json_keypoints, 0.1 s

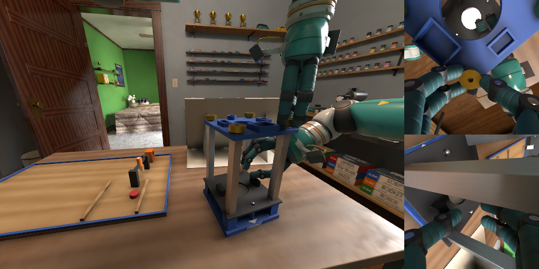R 528 13 98, -23 78 -58, -17 56 81, 22, tips 0 -20 145, 12 19 146, -12 19 146. L 490 -40 239, 0 0 -100, 99 -16 0, 16, tips 0 17 145, 12 -18 146, -12 -14 146. Base. Head 19 17. Camera 195 31 285, 90 32 -30, 33 -94 0
{"right": {"points": [555.3, -80.5, 167.5, 531.1, 1.5, 80.7, 524.0, 24.7, 114.6], "thumb": [0.0, -19.9, 145.3], "index": [11.5, 18.9, 146.5], "middle": [-11.5, 18.9, 146.5]}, "left": {"points": [489.9, -40.0, 359.5, 507.3, -42.7, 239.5, 472.0, -36.9, 239.5], "thumb": [0.0, 17.0, 144.8], "index": [11.5, -17.6, 145.8], "middle": [-11.5, -14.2, 145.6]}, "base": [0.0, 0.0, 0.000], "head": [0.339, 0.301]}

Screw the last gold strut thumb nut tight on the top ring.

{"right": {"points": [555.4, -80.4, 167.0, 531.4, 0.7, 79.0, 523.9, 25.7, 115.5], "thumb": [0.0, -22.4, 146.1], "index": [11.5, 18.8, 146.2], "middle": [-11.5, 18.8, 146.2]}, "left": {"points": [489.8, -40.1, 358.5, 497.7, -46.3, 238.5, 481.6, -33.3, 238.5], "thumb": [0.0, 0.3, 137.9], "index": [11.5, -2.3, 140.0], "middle": [-11.5, -5.6, 142.6]}, "base": [0.0, 0.1, 0.000]}
